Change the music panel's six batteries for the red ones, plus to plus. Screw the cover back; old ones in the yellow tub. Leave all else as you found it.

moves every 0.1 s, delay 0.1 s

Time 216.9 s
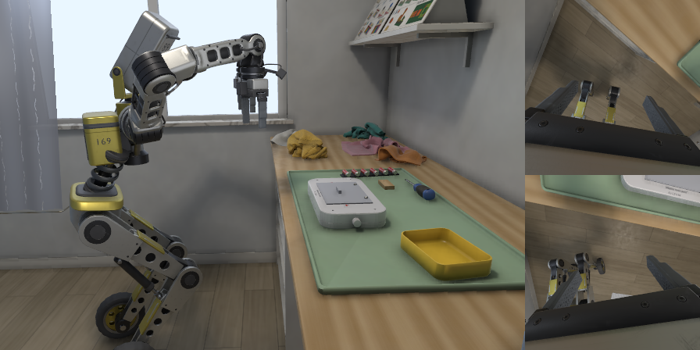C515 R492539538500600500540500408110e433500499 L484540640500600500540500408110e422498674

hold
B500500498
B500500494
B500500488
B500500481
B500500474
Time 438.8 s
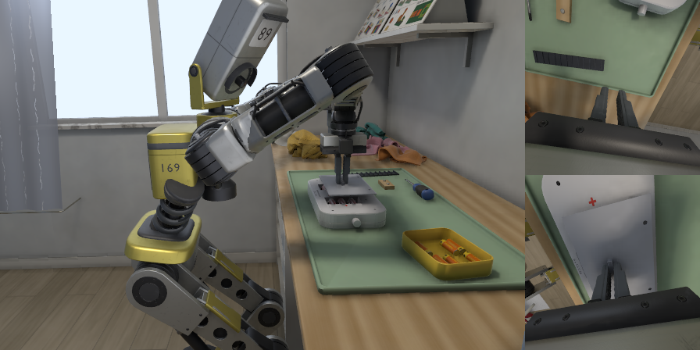C515 R549575502500600500600500499007e534502434 L559555580500600500400500501016e507528622

hold
hold
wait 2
R500504499
R501508500
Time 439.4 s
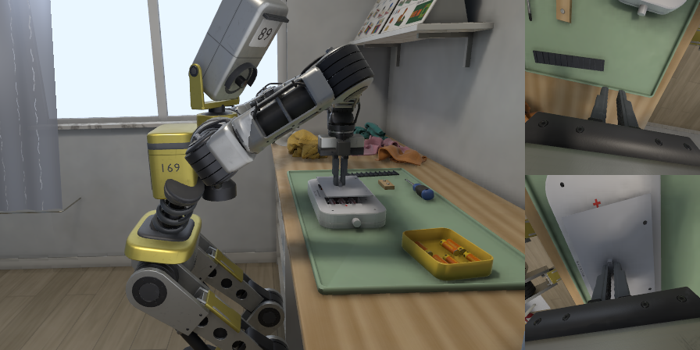C515 R548575502500600500600500500007e534502434 L559555580500600500400500501016e507528622

R501508500
R500506500
R500504500
R500502500
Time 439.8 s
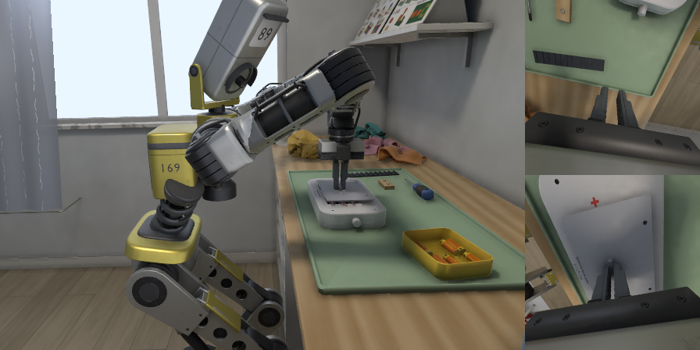C515 R548578502500600500600500500007e535503434 L559555580500600500400500501016e507528622

R500501500
R500501500
R500501500
R500502500
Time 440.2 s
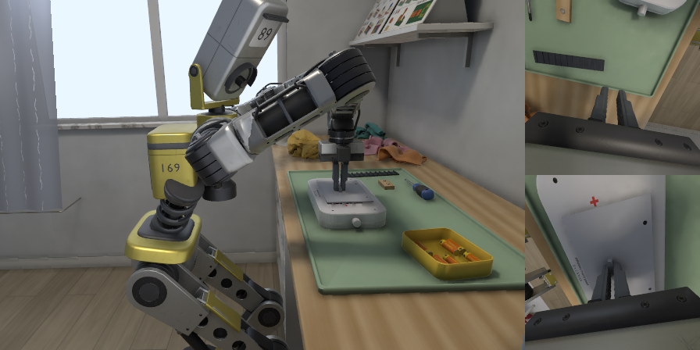C515 R548579502500600500600500500007e535504434 L559555580500600500400500501016e507528622

R500504500
R500506500
R500508500
R500510500
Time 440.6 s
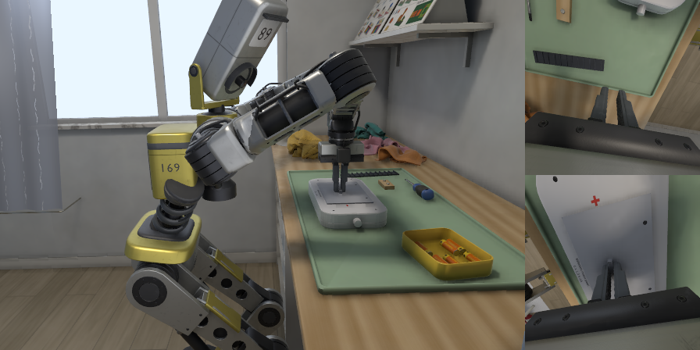C515 R548580502500600500600500500007e535504435 L559555580500600500400500501016e507528622

hold
hold
R499504500 L509505493
R499500500500500500517e498497500 L519509485
R499499500e497496500 L529514476
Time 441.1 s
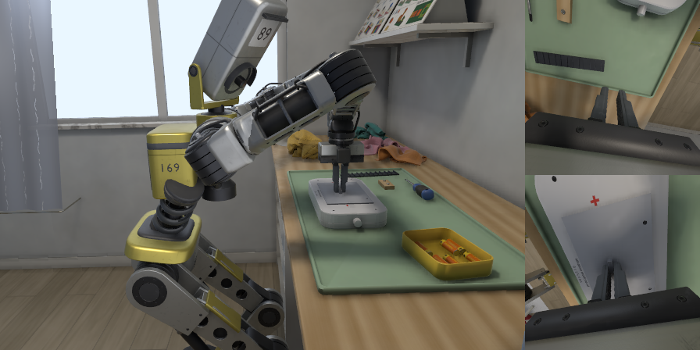C515 R548580502500600500600500499007e535504435 L560556579500600500400500501016e508528621

R499497500e498497499 L535517470e530496475
R500488499e497495497 L541519466
R501478496e494492493 L543520465
R503475480e489492479 L542521464
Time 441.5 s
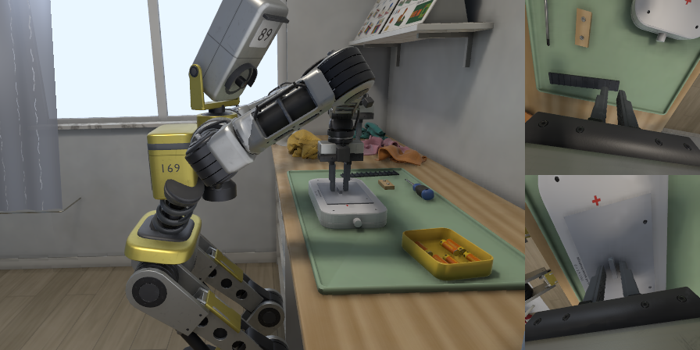C515 R548578502500600500600500500024e534503434 L575563567499600500400499501016e522527611

R504478463e485495464 L541522465
R506482450e481500455 L531527473
R506486445e478504452 L519533484
R506488443e475507453 L509531493
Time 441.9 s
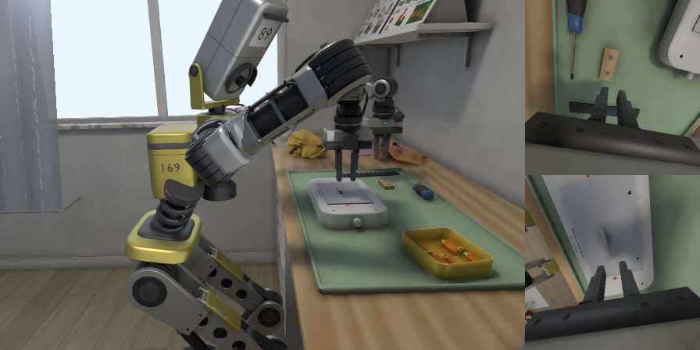C515 R550568488500600500600500499024e528501420 L592573553499600500400499501016e535530595

R506489442e473510456 L503524498
R506489442e472512460 L500513500
R506489442e472513464 L500504501
R507488442e473514469
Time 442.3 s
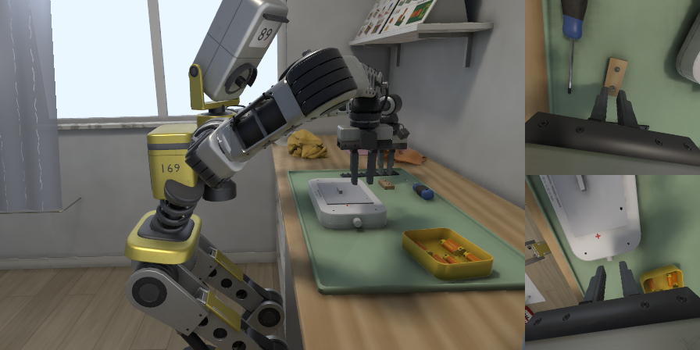C515 R553563463500600501600500500024e517505400 L594584552500600500400500501016e536534594

R507489442e474515473
R507489443e476515477
R506489446e479513482
R505492457
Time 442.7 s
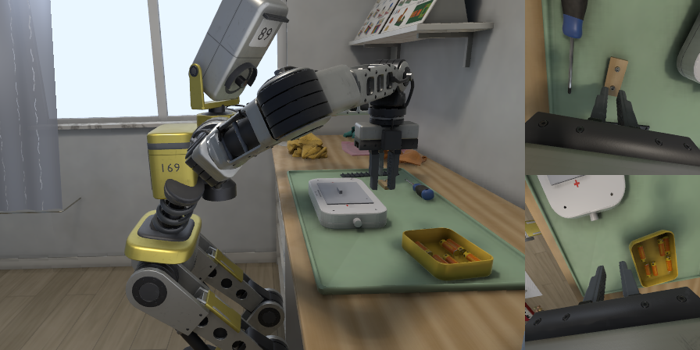C515 R557558435500600501600500500024e504513386 L594583552500600500400500501016e536534594

R504495471
R503497485
hold
hold
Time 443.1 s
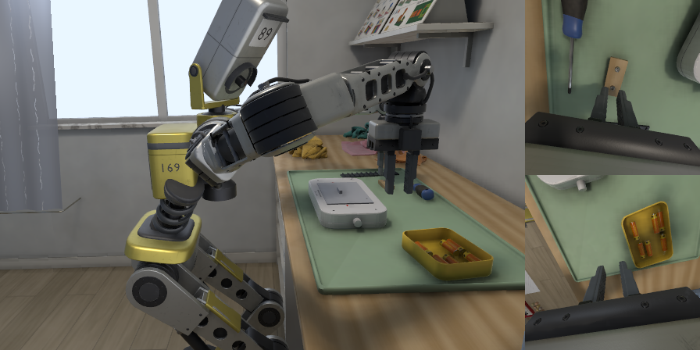C515 R559556425500600500600500500024e502515383 L594583552500600500400500501016e536534594

hold
hold
L500507499
L500513499
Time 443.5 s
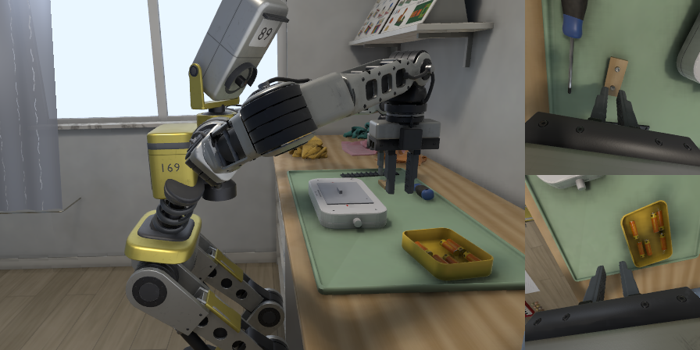C515 R559556425500600500600500499024e502515383 L594583552500600500400500501016e536534594

R500500500 L500513500
L500510500
hold
L500502500500500500484
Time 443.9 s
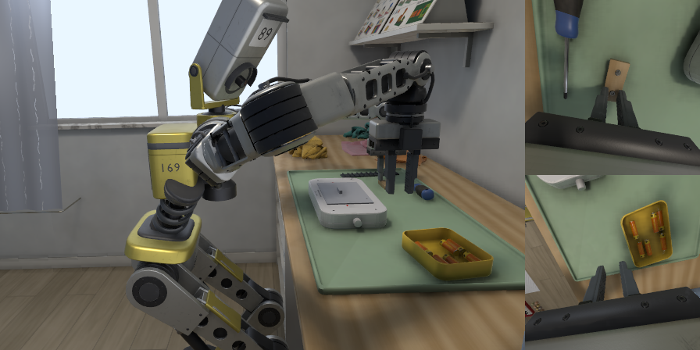C515 R559556425500600500600500499024e502515384 L594588552500600500400500501016e536537594

hold
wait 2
L500500500
L500498500
L500496500
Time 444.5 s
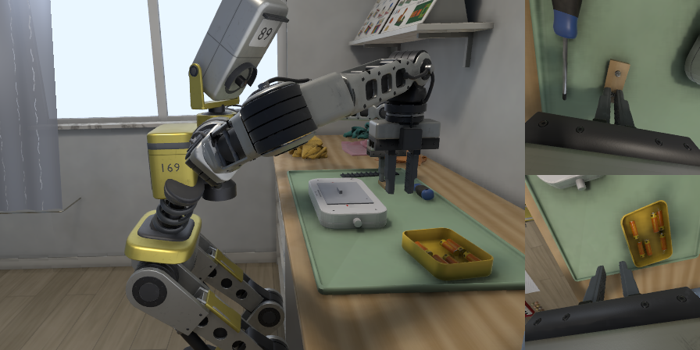C515 R559556425500600500600500499024e502515383 L594589552500600500400500501008e536537594

L500493500
L500489500
L500479500
L499471497
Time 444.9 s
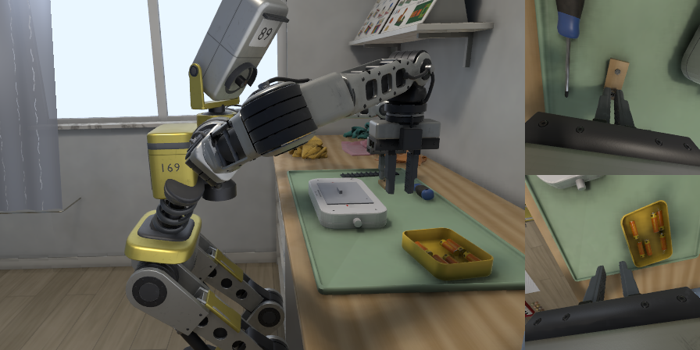C515 R559556425500600500600500499024e502515383 L594586552500600500400500501008e536536594

L492471484
L483475469
L475485454e505488484
L470495444
